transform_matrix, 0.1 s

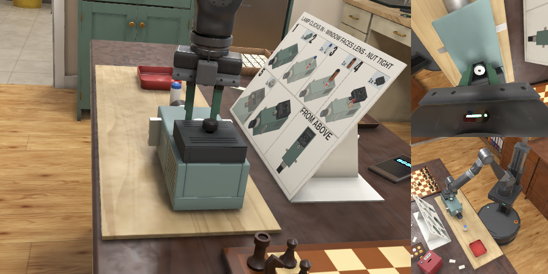R 477 -352 121, 0 0 -100, 73 -69 0, 31. Base. Camera -54 -907 443, 64 65 -42, 74 -66 12
matrix: 0.685 0.728 -0.003 0.477 0.728 -0.685 0.000 -0.352 -0.002 -0.002 -1.000 0.121; gripper: 0.031
base: 0.000 0.000 0.000

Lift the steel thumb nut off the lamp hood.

matrix: 0.685 0.728 -0.002 0.477 0.728 -0.685 0.000 -0.352 -0.002 -0.002 -1.000 0.121; gripper: 0.013
